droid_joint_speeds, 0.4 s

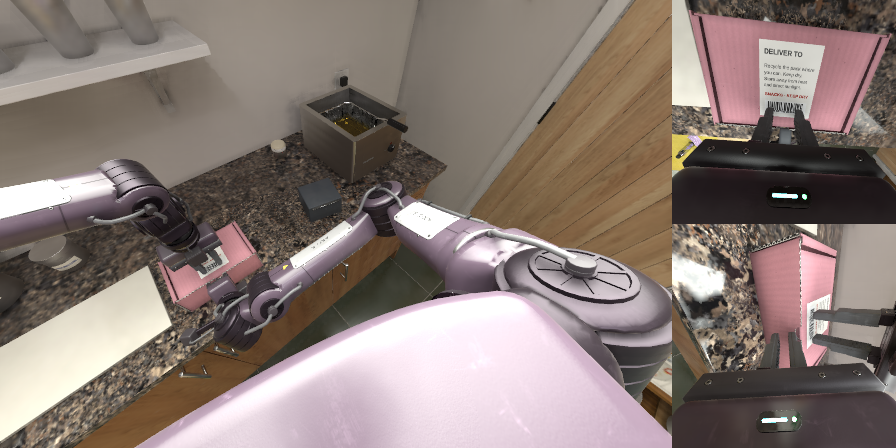R joints 61 10 -105 104 -12 -82 19, 443 124 65, 79 18 -59, 57 13 81, 12. L joints 108 28 -123 98 -64 12 -10, 493 143 98, 0 0 -100, 22 -98 0, 30. Torso joints 838. Base. Camera 122 -31 630, 52 -27 -81, -45 -89 0

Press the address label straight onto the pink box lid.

[-0.20, 0.55, 0.50, 0.51, -0.25, 0.00, -0.27, 0.89, 0.39, 0.21, 0.05, 0.12, -0.25, 0.29, -0.14, 0.31, 0.004, 0.000, 0.000, 0.000]
